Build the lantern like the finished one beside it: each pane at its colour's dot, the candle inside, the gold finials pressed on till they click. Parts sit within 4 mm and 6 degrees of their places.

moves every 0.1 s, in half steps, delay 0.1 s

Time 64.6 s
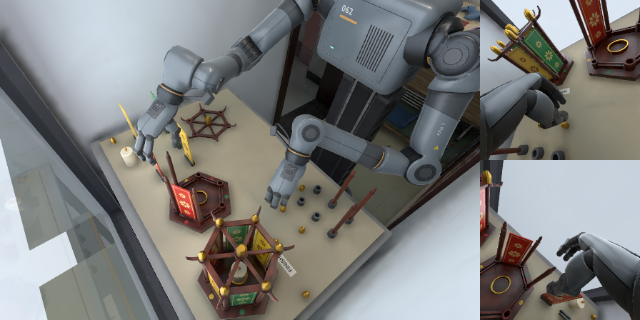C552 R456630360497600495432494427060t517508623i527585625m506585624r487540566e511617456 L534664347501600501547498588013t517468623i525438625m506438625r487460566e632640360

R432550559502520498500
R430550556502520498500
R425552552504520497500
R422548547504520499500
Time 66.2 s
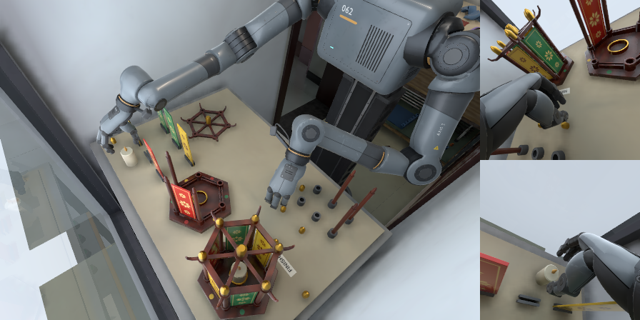C552 R414659389501600499409501458060t517508623i527585625m506585624r487540566e506609455 L534664347501600501547498588013t517468623i525438625m506438625r487460566e632640360

R502542498i500499500m500499500
R500546500t500509500i500496500m500497500r500500499
R500542500t500501500i500499500m500499500r500500501
R500530500t500505500i500496500m500496500r500500499
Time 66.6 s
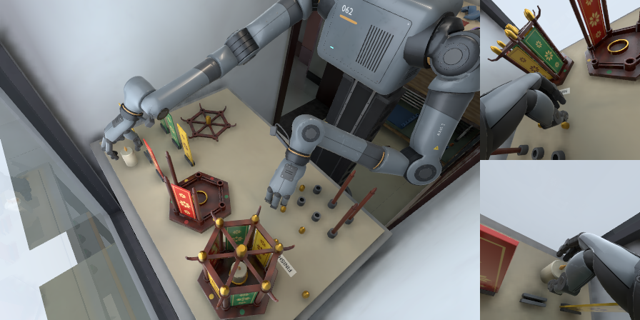C552 R414668389502600500409501458052t517514623i527582625m506583625r487540566e507609452 L534664347501600501547498588013t517468623i525438625m506438625r487460566e632640360

R500514500t500499500i500499500m500498500r500500501
R500504500500500502500t500504500i500498500m500498500r500500499
Rt500498500i500500501r500500501
Rt500502500i500497500m500497500
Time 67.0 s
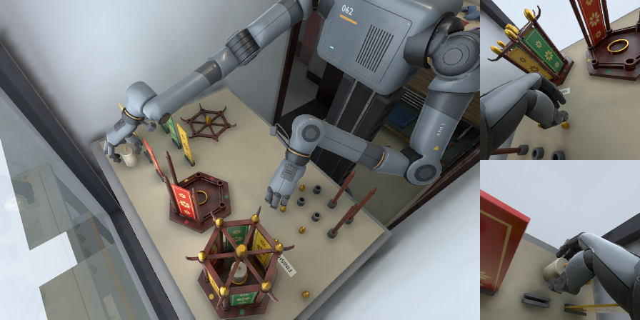C552 R414671389501600500409501458048t517516624i527580625m506580625r487540566e507608451 L534664347501600501547498588013t517468623i525438625m506438625r487460566e632640360

Rt500504500i500495500m500495500
Ri499494499m500495500
Rt500504500i499495500m500495500
Rt500504500i500495500m500495500
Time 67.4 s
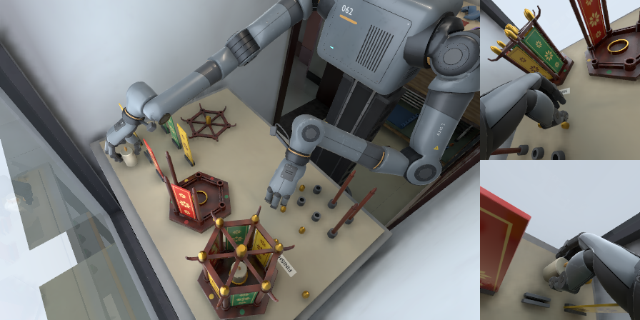C552 R414671389501600500409501458039t517519624i526574624m506575625r487540567e508609451 L534664347501600501547498588013t517468623i525438625m506438625r487460566e632640360

Ri500496500m500495500
Rt500499500i500495500m500499500
Rt500504499i500498499m500499499r500500499
Rt501511498i500497499m500496498r500500497
Rt501515497i500496499m500494498
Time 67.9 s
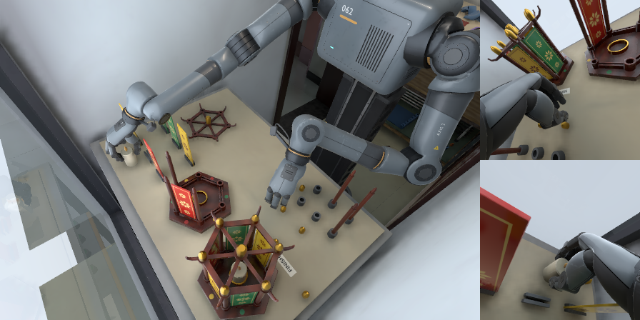C552 R414671389501600500409501458035t517520623i526571624m506572624r487540567e508609451 L534664347501600501547498588013t517468623i525438625m506438625r487460566e632640360

Rt501511498m500495499r500500497
R500498500i500494499r500500497
R500492500t501510498m500494499r500500497
R500474500t501511498r500500497
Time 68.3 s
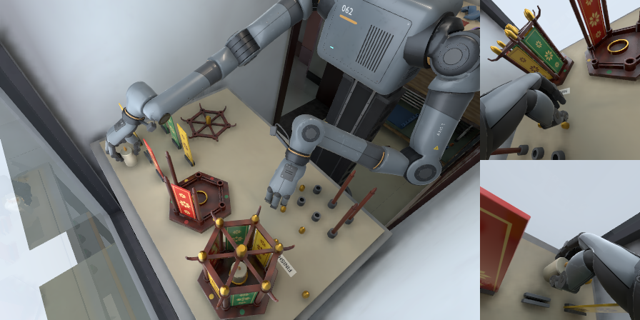C552 R414671389501600500409501458033t517522623i526571624m506572624r487540562e508609451 L534664347501600501547498588013t517468623i525438625m506438625r487460566e632640360

R500456500500498500500r500500497
R500430502500492500500t501512498m500494498
R502408502500488500500r500501497e479490532
R502394500500484498500t501513498i500494499m500493498
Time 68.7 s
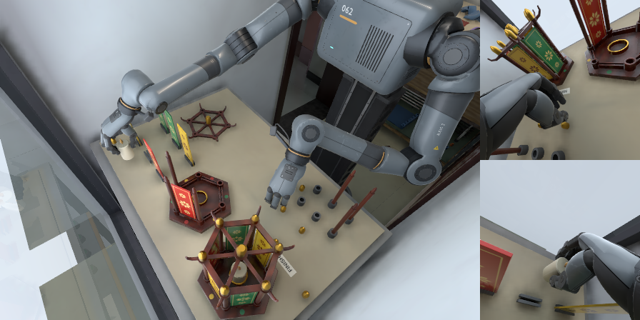C552 R414659389501600500411500454033t517522623i526571624m506572625r487540559e506609454 L534664347501600502547498588013t517468623i525438625m506438625r487460566e632640360

R502390500500482498500t501515497i499493499
R510392500500482500500m500492498r500501499
R524400498500482500500
R545422501500482498500r500502499
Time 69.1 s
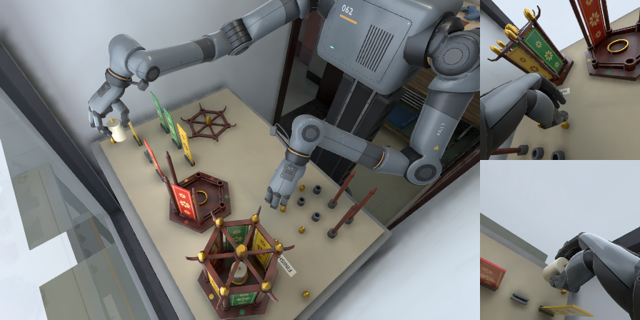C552 R415636389501600500418500443033t517522623i526570625m506572625r487542557e502605460 L534664347501600502547498588013t517468623i525438625m506438625r487460566e632640360

R567448499500482498500
R589476498500484498500
R604492494500484498500
R609500483500482498500
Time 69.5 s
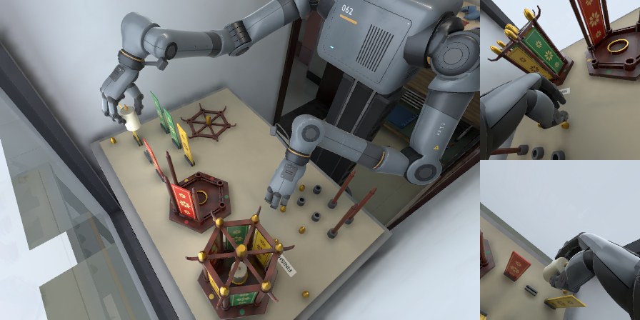C552 R431626388501600499426500433033t517522623i526570625m506571625r486543556e503609466 L534664347501600502547498588013t517468623i525438625m506438625r487460566e632640360

R609502471502482498500
R605504459502482498500
R599504448500482498500
R591502435500482498500e511510478
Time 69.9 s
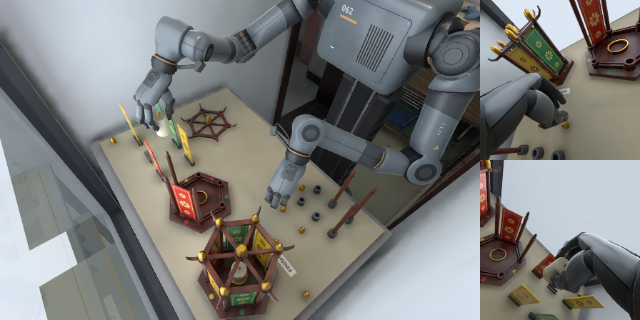C552 R454626382501600500436501424033t517522623i526570625m506571625r486543556e508618470 L534664347501600501547498588013t517468623i525438625m506438625r487460566e632640360

R582504428500482498500
R573506424500482498500
R565514425500482498500
R551540439500482498500
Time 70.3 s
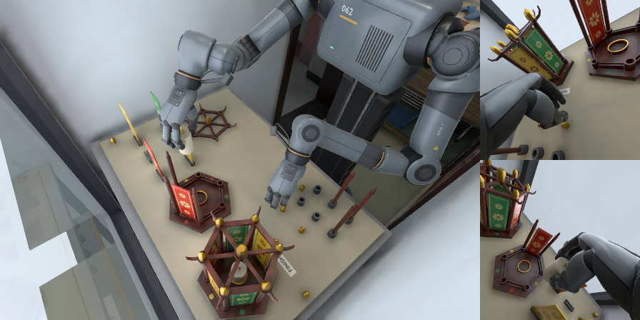C552 R472627366502600500447501415033t517522623i526570625m506571625r486543556e510619463 L534664347501600501547498588013t517468623i525438625m506438625r487460566e632640360

R536566456500482500500
R519586477498484500500
R507598491498484498500
R500602490500484498500
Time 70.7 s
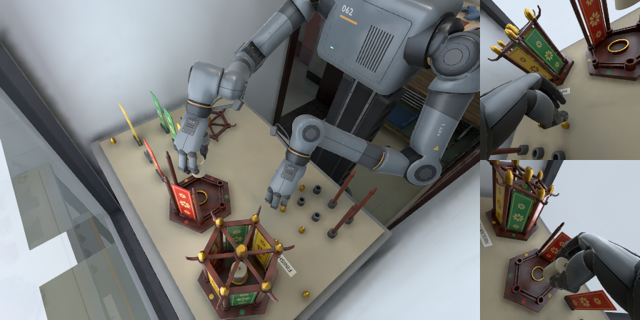C552 R479642358502600500458501409033t517522623i526570625m506571625r486543556e514622459 L534664347501600501547498588013t517468623i525438625m506438625r487460566e632640360

R495596481498488500500
R494572473498494500500
R494546473
R497520482
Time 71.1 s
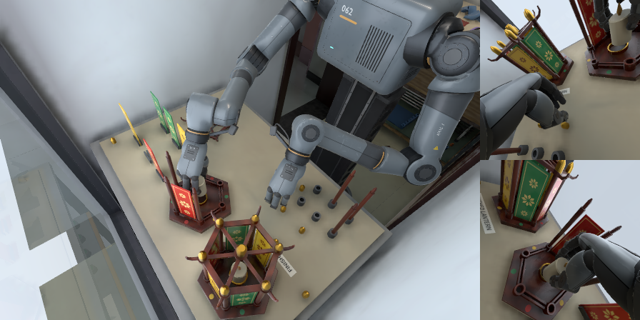C552 R478660353503600500465501406033t517522623i526570625m506571625r486543556e517625459 L533664347501600501547498588013t517468623i525438625m506438625r487460566e632640360

R499508496
R500500500
R500502500
hold
